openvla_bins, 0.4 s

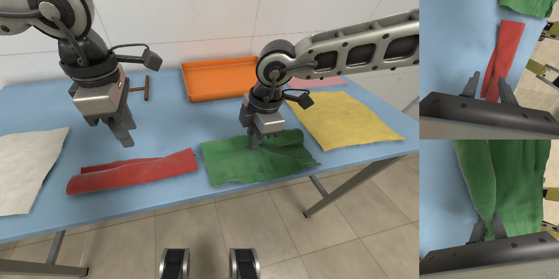R 115 7 434, 0 66 75, 22 73 -65, 18. L -169 -14 337, 0 67 75, 22 73 -65, 41. Base. Head 0 49. Camera 344, 0 -66 -75

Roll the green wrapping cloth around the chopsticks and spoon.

128 129 128 128 128 128 31 128 128 128 128 128 128 94 128 128 128 128 128
